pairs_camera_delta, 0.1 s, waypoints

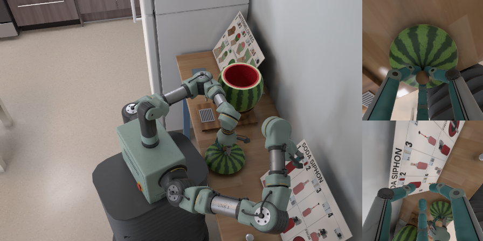R 395 162 1392, 36 56 75, -93 20 30, 34, tips 0 -26 147, 21 12 146, -22 12 146. L 205 138 1732, 2 65 76, 14 75 -64, 8, tips 0 12 144, 10 -6 144, -10 -6 144. Base. Camera 2286, -3 -65 -76

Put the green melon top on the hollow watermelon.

R: position x=+0 y=+0 z=+1 rotation rx=+0.0 ry=+0.1 rz=+0.0 grip=+1 thumb thumb_x=+0 thumb_y=+0 thumb_z=+0 index index_x=+0 index_y=+0 index_z=+0 middle middle_x=+0 middle_y=+0 middle_z=+0 | L: position x=-2 y=-21 z=-26 rotation rx=-0.2 ry=+0.0 rz=-0.1 grip=+6 thumb thumb_x=+0 thumb_y=-21 thumb_z=-13 index index_x=-27 index_y=+15 index_z=-21 middle middle_x=+27 middle_y=+16 middle_z=-21 | base forward=+0 left=+0 turn_left=+0.0
